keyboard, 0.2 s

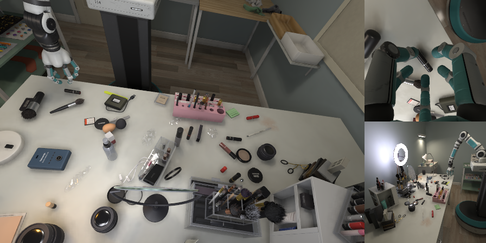R -471 584 633, -7 100 0, 100 7 -6, 48, tips 0 -32 146, 30 -10 146, 19 26 147, -19 26 147, -30 -10 146. Base. Camera 661, 12 80 59, 99 -14 0

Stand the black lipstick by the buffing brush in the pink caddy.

> a24 f4 w1
